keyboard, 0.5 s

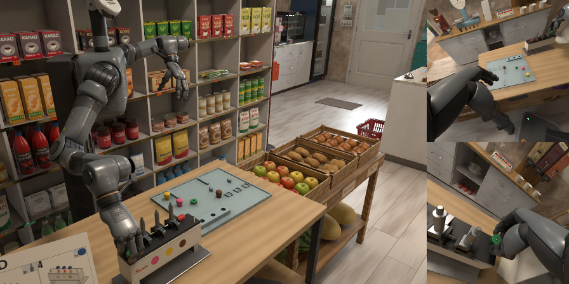R -216 618 703, 1 100 1, 62 1 -79, 22, tips 16 26 124, 25 65 124, 6 64 125, -14 43 56. L -194 396 1466, -34 92 -18, -80 -19 56, 96, tips 17 13 122, 29 -106 123, 6 -107 125, -18 -107 121. Base. Camera 1616, 0 40 92, 100 0 0

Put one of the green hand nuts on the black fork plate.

R> s1 e60 x15 thumb 1 1 -1 middle 0 -1 0
